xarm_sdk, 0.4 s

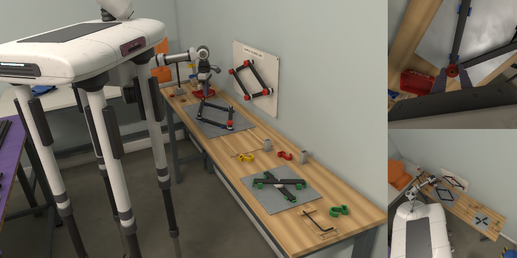R 714 -137 84, 1 -1 -100, -100 -8 0, 28. Base. Camera -803 -767 723, 80 38 -47, 39 -92 -9
arm.set_servo_cartesian([713.9, -136.6, 84.0, -179.7, -0.6, -85.5])
arm.set_gripper_position(213)
base.move(0.0, 0.0, 0.0)

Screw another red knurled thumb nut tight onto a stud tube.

arm.set_servo_cartesian([672.8, -223.9, 83.9, -180.5, -1.1, -71.2])
arm.set_gripper_position(0)
base.move(-0.1, -0.1, 0.0)
